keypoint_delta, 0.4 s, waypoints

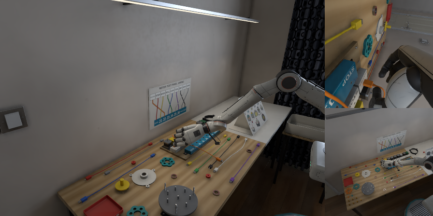R 95 638 1102, -67 50 55, -65 -3 -76, 15, tips 24 41 155, 24 93 156, 9 62 102, -14 59 92, -30 55 84. Base. Camera 717, 0 35 94, 100 -1 0

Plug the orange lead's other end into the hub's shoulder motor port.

R562419485516570424524558431t500501500i501499500m499500503r500499501l500500500 B500500500
